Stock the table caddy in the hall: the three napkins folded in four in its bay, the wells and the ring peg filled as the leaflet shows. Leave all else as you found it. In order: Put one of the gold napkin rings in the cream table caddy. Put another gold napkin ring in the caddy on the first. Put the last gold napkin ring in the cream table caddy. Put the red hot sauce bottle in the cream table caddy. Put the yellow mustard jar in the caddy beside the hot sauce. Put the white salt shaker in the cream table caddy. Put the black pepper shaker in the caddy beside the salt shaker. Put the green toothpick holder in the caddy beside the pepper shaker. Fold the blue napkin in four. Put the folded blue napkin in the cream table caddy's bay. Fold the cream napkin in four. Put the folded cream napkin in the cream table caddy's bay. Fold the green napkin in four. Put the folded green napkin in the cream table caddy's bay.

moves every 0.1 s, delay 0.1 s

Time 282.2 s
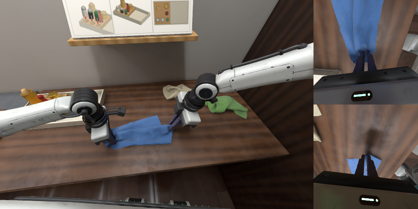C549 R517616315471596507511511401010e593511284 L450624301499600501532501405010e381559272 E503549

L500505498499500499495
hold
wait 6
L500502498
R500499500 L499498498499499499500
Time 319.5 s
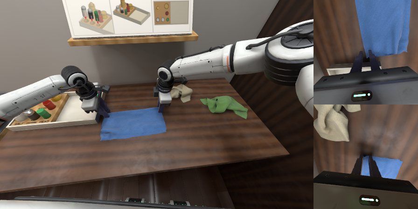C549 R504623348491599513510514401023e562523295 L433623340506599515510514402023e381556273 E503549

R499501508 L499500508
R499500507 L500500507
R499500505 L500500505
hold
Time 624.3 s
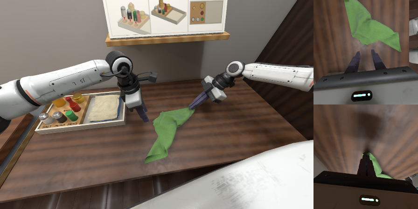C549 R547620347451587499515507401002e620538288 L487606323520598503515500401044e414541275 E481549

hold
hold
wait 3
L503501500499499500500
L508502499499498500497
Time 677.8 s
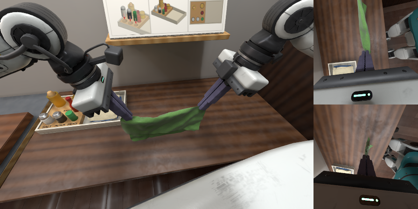C549 R539575310469595502514506401002e624538282 L477576301530595511515507401002e392531261 E481549

hold
L500499499
hold
hold
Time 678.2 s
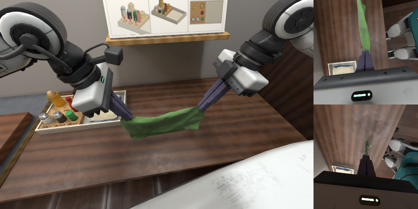C549 R539575310469595502514506401002e624538282 L477576301530595511515507401002e392531261 E481549

hold
hold
hold
hold
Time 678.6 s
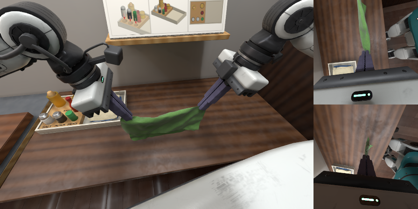C549 R539575310469595502514506401002e624538282 L477576301530595511515507401002e392531261 E481549

hold
hold
hold
hold
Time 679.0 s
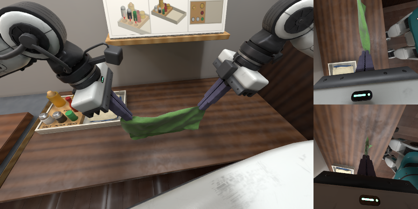C549 R539575310469595502514506401002e624538282 L477576301530595511515507401002e392531261 E481549

hold
hold
R501503500 L500502500500499501500
R503506500 L500505501
R504510500 L501509501500500501500
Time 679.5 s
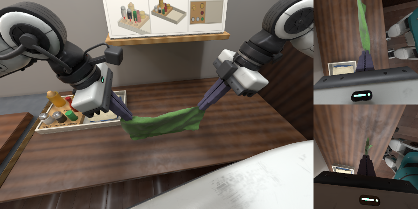C549 R539576310469595502514506401002e624538282 L477576301529595511515507401002e392531261 E481549

R505513501501500500500 L501513500
R505516502 L500516501500500501500
R505517504501500499500 L499517503501500502500
R503517506502500498500 L499517506
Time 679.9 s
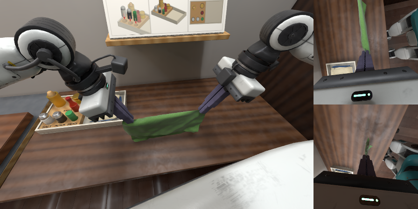C549 R541581311469595502515507401002e627537277 L477582301528595511515507401002e392534262 E481549

R500516508 L499517508501500502500
R499515511502500498500 L498515511501500502500
R499514513502500498500 L498514513502499502500
R498514514502500498500 L497514514501499503500
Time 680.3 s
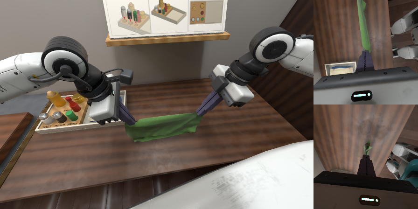C549 R541589314472596504515509402002e626538278 L477589305525596512515509401002e394537263 E481549

R498513514502501498500 L497513514501500503500
R498513514502501498500 L497513514501500502500
R498513514 L497513514502500502500
R498513514502500498500 L497513514502500502500
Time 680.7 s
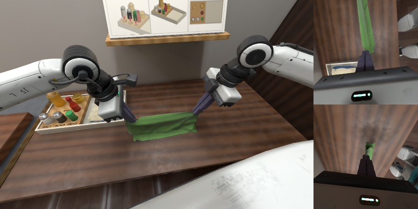C549 R540596321475597507515511402002e623543283 L476596312522597514515511402002e397539265 E481549

R498513514e495505507 L498513515501499502500
R498513515502501498500e494503508 L498513514501499503500
R498512515502500498500e493506508 L497513514
R498513514502500498500 L497513514501500502500
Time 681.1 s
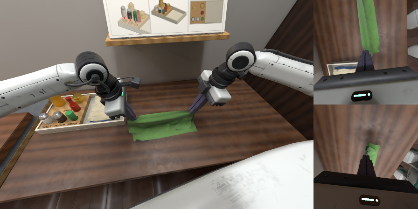C549 R540601327477597509515512402002e621545286 L475601317518597515515513402002e399541267 E481549

R498513514502501498500 L497513514501500502500
R498513514 L498513515501500503500
R498513515501500498500 L498513514
R498513515501500498500 L497513514501499502500
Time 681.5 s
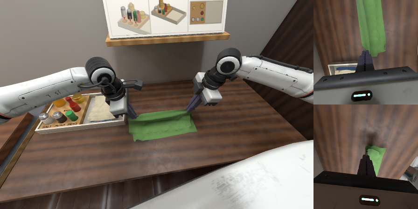C549 R538608334480597511514514402002e616550290 L474608325515598516514514402002e404543269 E481549

R498513514502500498500 L497513514501499502500
R498513514502501498500 L497512514500500502500
R498512514501501498500 L497513514500500502500
R499513514501500498500 L497514514501499503500
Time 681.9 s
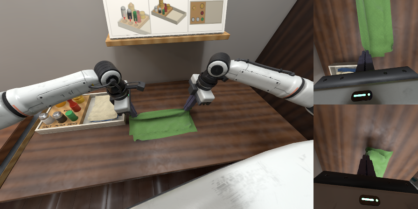C549 R537613340483598512514515402002e613553293 L473613330513598516515514402002e407545271 E481549

R499513513501500498500 L498514513
R499513511500501498500 L498513511500500502500
R498513509500501498500 L498512509499500502500
R499510506500500498500 L498509506
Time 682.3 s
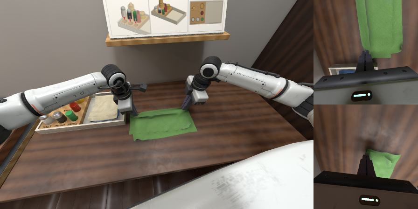C549 R537619345485598513514515402002e609556295 L472619336509598517515515402002e411547273 E481549

R500506504 L499506504499500501500
R500503502 L499503502
hold
hold
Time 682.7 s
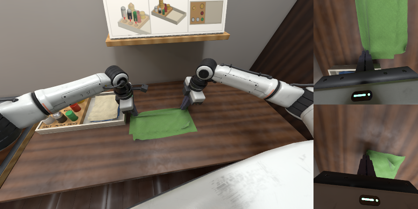C549 R536621347487598513514515402002e607557297 L472622338508599515515514402002e414548274 E481549

hold
hold
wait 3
L499501503500500500510
L499501506500500500513
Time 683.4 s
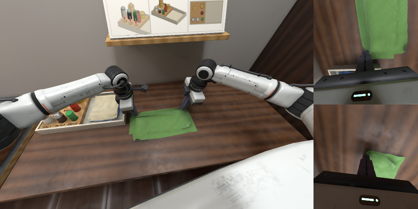C549 R536622347487598512515514402002e607557297 L471622338508599515515514402002e414548274 E481549

L499500506
L499499506500500501521
L499499507
L500500507501500500514
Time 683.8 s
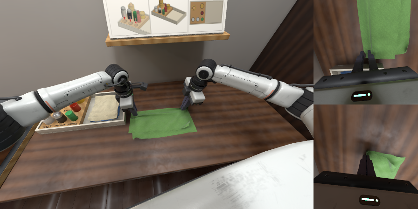C549 R537622347487598512514514402002e607557297 L471622341508599515515513402023e416548275 E481549

L500500507
L499500506
L500500504
hold
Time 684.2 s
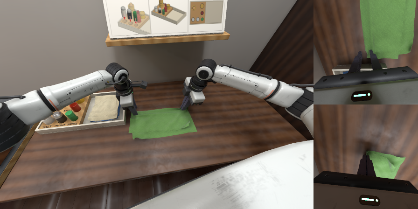C549 R537622347487598512514514402002e607557297 L471622343508599515515514402030e418548275 E481549

hold
hold
L499497500500500500505
L500493499500500499507
L501489497
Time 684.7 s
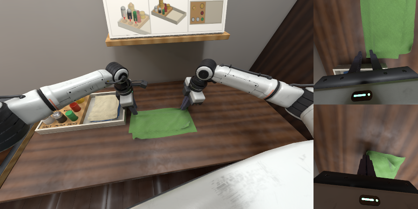C549 R536622347487598512515514402002e607557297 L471621343508598515515514402032e418548275 E481549

L502487494500500499500
L503487490500500498500
L504489486499500498500
L505491482497501498500
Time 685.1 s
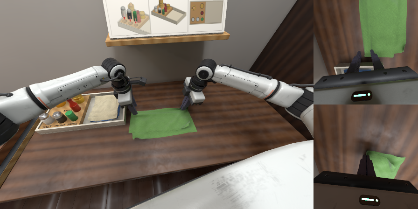C549 R536622347487598512515514402002e607557297 L472615339511598515515514402037e413545274 E481549

L506493479496501498503
L506495479496500498500
L506497479496500498500
L507501479496500498500
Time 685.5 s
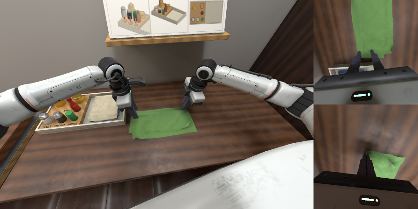C549 R536622347487598512515514402002e607557297 L474612331513599511515509402040e411545273 E481549

L507505479495500498500
L506508481495500498500
L506511484496500498500
L505513488
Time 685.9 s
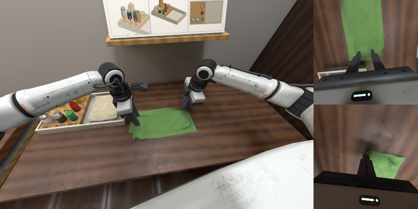C549 R536622347487598512515514402002e607557297 L477615322516599504515502401040e408546271 E481549

L504513492499500499500
L502511496
L500508499499500500500
hold
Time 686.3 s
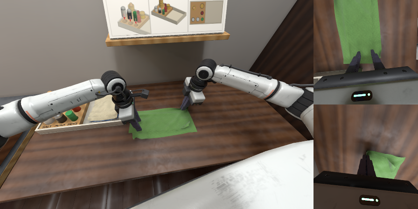C549 R536622347487598512515514402002e607557297 L478620319517598503515500401040e408550271 E481549

L500501500
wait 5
L500501502
L500502504
L500503504
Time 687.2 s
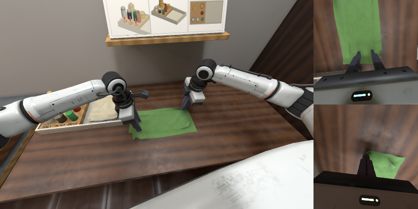C549 R536622347487598512515514402002e607557297 L478621320517598502515500401040e408550271 E481549

L500503503
L500503501
L501503500
L501503500500500500495
